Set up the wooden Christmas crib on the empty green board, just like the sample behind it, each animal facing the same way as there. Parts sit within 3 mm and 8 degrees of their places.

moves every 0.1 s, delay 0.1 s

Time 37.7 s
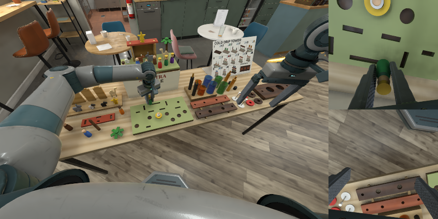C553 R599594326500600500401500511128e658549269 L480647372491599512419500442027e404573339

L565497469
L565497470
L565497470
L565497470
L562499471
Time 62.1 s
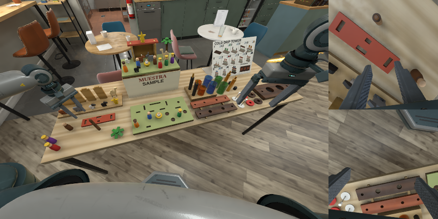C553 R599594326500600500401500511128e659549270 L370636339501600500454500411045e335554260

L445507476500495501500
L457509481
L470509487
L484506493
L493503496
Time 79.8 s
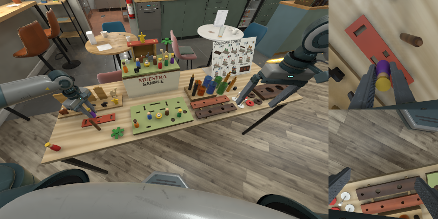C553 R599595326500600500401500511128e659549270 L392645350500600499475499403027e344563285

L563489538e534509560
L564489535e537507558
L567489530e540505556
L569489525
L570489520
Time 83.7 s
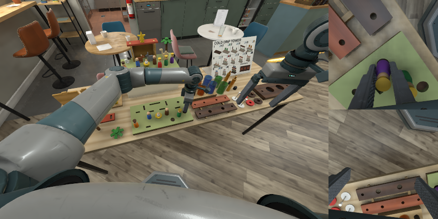C553 R598594326500600500401500511128e658549270 L535649360500600500475500403027e451576344

hold
L499500499
L499502500500500501500
L499505500
L499506500
L499506499
L499505499
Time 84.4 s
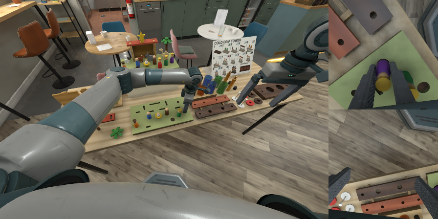C553 R598594326500600500401500511128e658549269 L535651360499600500475500403027e452577344

L499505499
L499505499
L499505499
L499505499
L499505499
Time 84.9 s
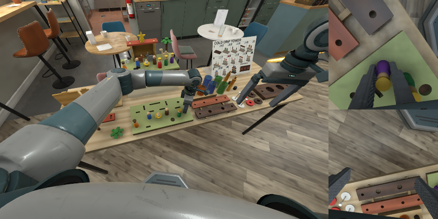C553 R598594326500600500401500511128e658549270 L535654360499600500475500403027e452579344

hold
hold
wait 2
L499500499500500500514
L499500499500500500512
hold
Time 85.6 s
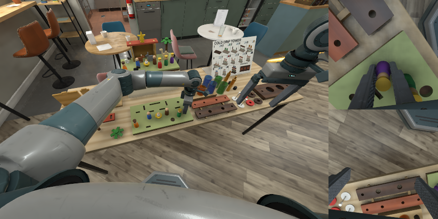C553 R598594326500600500401500511128e658549270 L535655360499600500475500403041e452579344

hold
L499497499
L499486499
L499472500
L499454500
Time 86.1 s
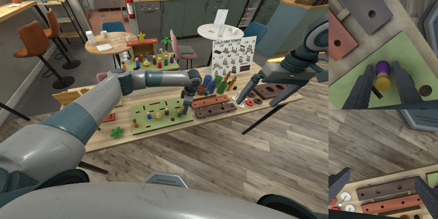C553 R598594326500600500401500511128e658549269 L535652360499600500475500403039e452578344

L497441498
L486437495
L472441490
L455456485
L442472481499500500506
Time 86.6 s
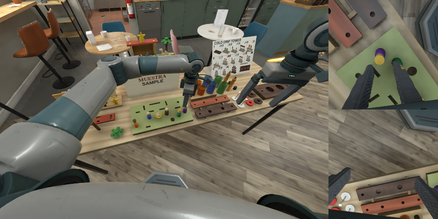C553 R598594326500600500401500511128e657549270 L528629358500600501475501403039e443565347

L434487478
L430497477
L429502476
L429504476
L429504475
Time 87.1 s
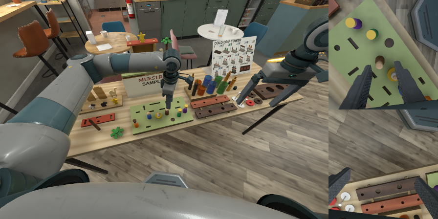C553 R599594326500600500401500511128e658549269 L501627349500600501475501403045e416565344

L429504475
L429504476
L429504476
L429504476
L430504476
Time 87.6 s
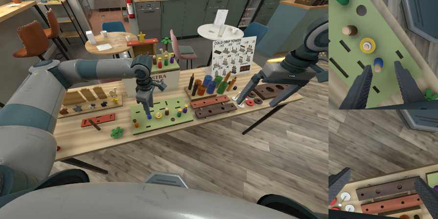C553 R599594326500600500401500511128e658549269 L473628340500600500475501403045e389566333

L430504476e434495456
L430504476
L430503476
L430503476
L430503476
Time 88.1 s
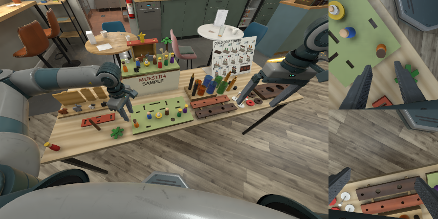C553 R599594326500600500401500511128e658549269 L445630331500600500475500403045e362564313

L430503476
L431503476
L431503476
L431503476
L431503476
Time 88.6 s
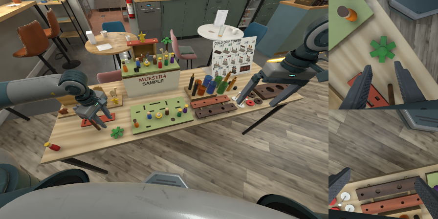C553 R599594326500600500401500511128e658549270 L417631322500600500475500403045e342559283

L431503476
L430502477
L431502477
L431502477
L431503476e495482431
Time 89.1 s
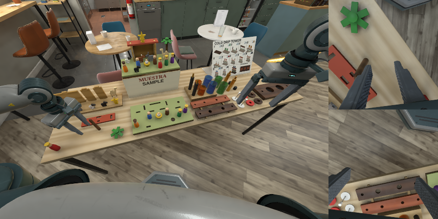C553 R599594326500600500401500511128e658549270 L389633313500600500475500403045e334551251

L430503476e499484435
L430503476e502487440
L431503476
L434504477
L439506479
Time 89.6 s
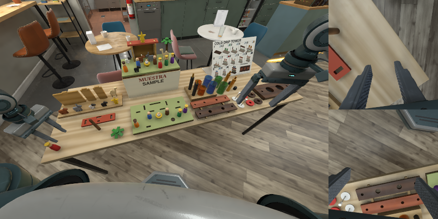C553 R599594326500600500401500511128e659549270 L361635304501600500475500403045e335544227

L450508483
L463510487
L478508492
hold
hold
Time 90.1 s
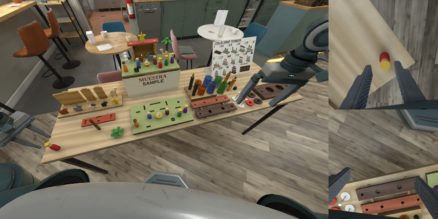C553 R599594327500600500401500511128e659549270 L347638300501600499475500403045e336542220

hold
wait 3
L501499499
L502499499
hold
hold
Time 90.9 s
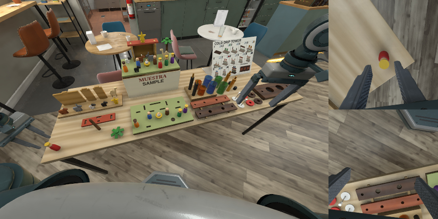C553 R599594327500600500401500511128e658549270 L347638299500600500475500403045e336542220

hold
L501513498e499505504
L501527497e498507508
L501540497501500500500e497507512
L501545498e497508518
L501541499e497508518
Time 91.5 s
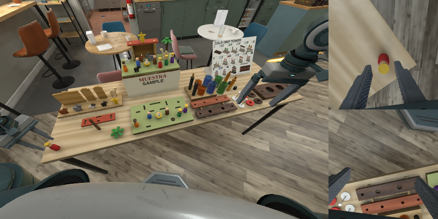C553 R599594327500600500401500511128e658549270 L347647299500600500475500403045e335544224

L500532498
L500519499
hold
L501502499500500500500
hold
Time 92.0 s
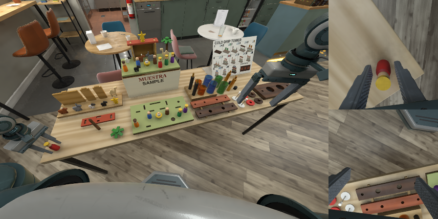C553 R599593326500600500401500511128e658548270 L347657299500600500475500403045e335545227

hold
hold
L500499499500500500460
L500499499500500500460
L500499499500500500469
hold
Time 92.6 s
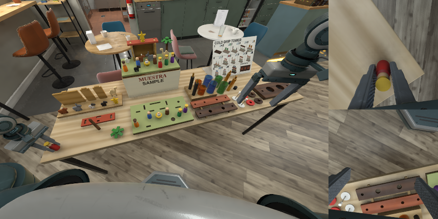C553 R599593326500600500401500511128e658548270 L347657299500600500475500403027e335545227

L501492499
L501478499
L503460500
L507444501e503493479
L519441504e502496484
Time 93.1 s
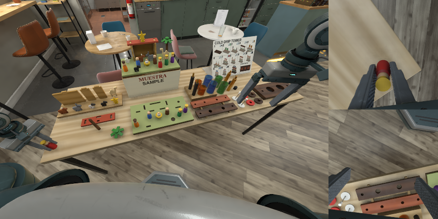C553 R599594326500600500401500511128e659548270 L348647299500600500475500403027e335543223

L536447509
L552463513
L563477516
L569488518
L572494518
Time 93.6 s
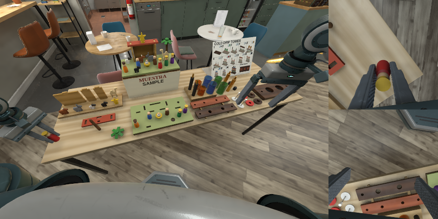C553 R599595327500600500401500511128e658549270 L367633305499600500475500403027e334545229

L573497518
L573498518
L573499519
L572499519
L572498519
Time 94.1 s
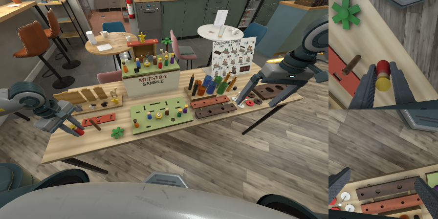C553 R599595326500600500401500511128e658549270 L396633312499600500475500403027e335552256

L572498518
L573498518e528521587
L573498518
L572498519
L572498519
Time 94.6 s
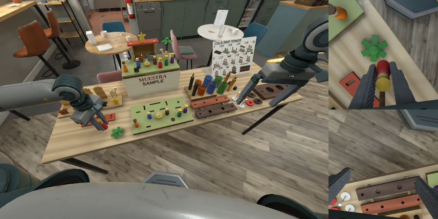C553 R599594326500600500401500511128e658549270 L426632320500600500475500403027e346561291

L572498519
L572498518
L573498518e565511568
L572498518
L572498519
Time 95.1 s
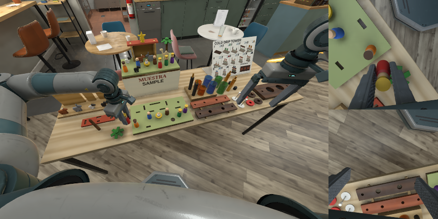C553 R599594326500600500401500511128e658549270 L455631328499600500475500403027e371566321

L572498519
L572498519
L572498518
L572499518e571502532
L571499518
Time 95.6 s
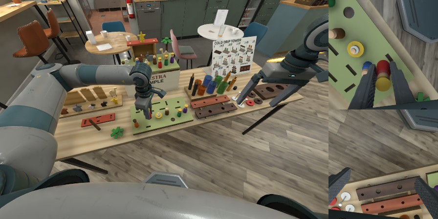C553 R599594326500600500401500511128e658549270 L484631336499600499475499403027e400569338

L570503519
L568511518
L560523516
L546538512
L529544507
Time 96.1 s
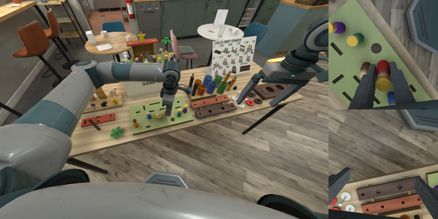C553 R599594326500600500401500511128e658549270 L510637343499600499475499403027e426572345

L513543504
L504531501
L499518500
hold
hold
